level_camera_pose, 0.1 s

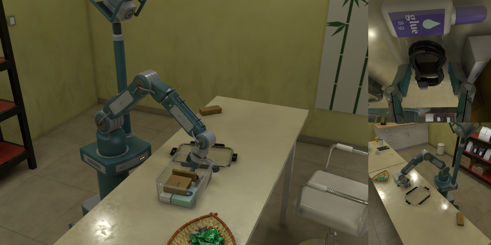R 11 929 1419, -32 94 12, -36 0 -93, 42. Base. Camera 1807, -1 43 90, 100 2 0
R503732605468594512464500407042 B500500500

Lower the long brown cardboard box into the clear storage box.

R503732605468594512464500407052
